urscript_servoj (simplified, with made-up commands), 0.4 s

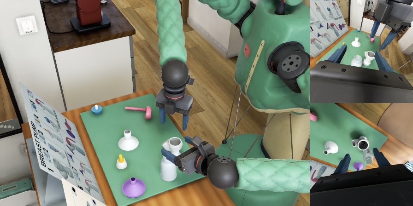R joints 129 -11 -112 85 -46 69 29, 604 368 183, 0 0 -100, -78 62 0, 69. L joints 49 98 -49 114 164 -49 101, 625 483 192, 39 -88 -28, -92 -40 -2, 85. Torso joints 476. Camera 854 1265 1041, -16 -76 -64, -97 22 -2
right: servoj([2.2557, -0.1907, -1.9526, 1.4854, -0.8111, 1.2089, 0.4996])
right: rq_move(95)
left: servoj([0.8565, 1.7039, -0.8561, 1.9982, 2.8603, -0.8532, 1.7651])
left: rq_move(58)
set_torso([0.476])

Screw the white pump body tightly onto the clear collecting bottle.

right: servoj([2.2577, -0.2297, -2.0093, 1.4910, -0.7807, 1.1439, 0.7019])
left: servoj([1.0475, 1.6776, -1.1132, 1.9953, 2.8503, -0.8324, 1.7168])
set_torso([0.474])
